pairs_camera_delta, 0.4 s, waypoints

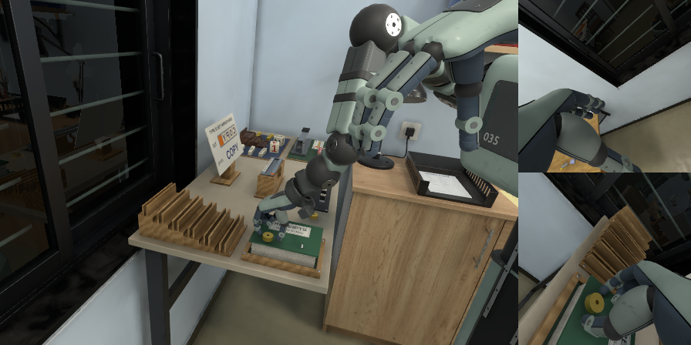R 22 141 749, -7 91 40, -91 -23 36, 22, tips 13 15 104, 13 63 105, 6 37 62, -9 34 55. L 126 -28 263, -8 91 40, 99 1 17, 81, tips 13 10 103, 18 -89 104, 3 -89 105, -11 -90 102. Base. Camera 1315, 8 -91 -40

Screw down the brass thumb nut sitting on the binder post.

R: position x=-1 y=+0 z=+1 rotation rx=+3.5 ry=-43.0 rz=-18.5 grip=+1 thumb thumb_x=+0 thumb_y=+0 thumb_z=+0 index index_x=+0 index_y=+1 index_z=+0 middle middle_x=+0 middle_y=+0 middle_z=+0 ring ring_x=+0 ring_y=+0 ring_z=-1 | L: position x=+0 y=+0 z=+0 rotation rx=-0.1 ry=+0.0 rz=+0.0 | base forward=+0 left=+0 turn_left=+0.0
